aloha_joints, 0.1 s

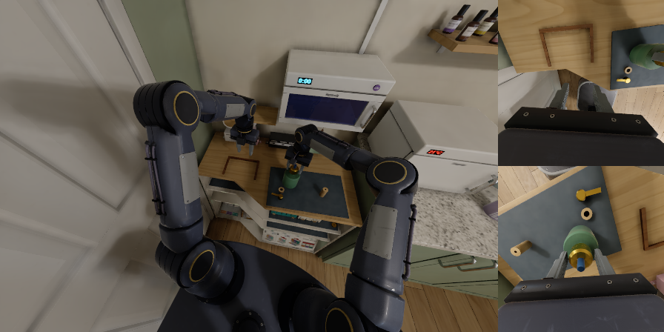R joints -5 71 35 60 -55 74 -127, 585 5 131, -1 0 -100, 11 99 0, 51. L joints -8 34 -10 85 -17 62 7, 521 239 233, 0 0 -100, 0 -100 0, 46. Torso joints 520. Base. Camera 44 29 787, 57 23 -79, 37 -93 0
[-0.131, 0.588, -0.168, 1.492, -0.290, 1.084, 0.130, 0.42, -0.090, 1.238, 0.610, 1.046, -0.954, 1.284, -2.220, 0.46, 0.520, 0.000, 0.000, 0.000]

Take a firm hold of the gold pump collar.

[-0.131, 0.588, -0.168, 1.492, -0.290, 1.084, 0.130, 0.42, -0.090, 1.239, 0.609, 1.044, -0.954, 1.285, -2.220, 0.10, 0.520, 0.000, 0.000, 0.000]
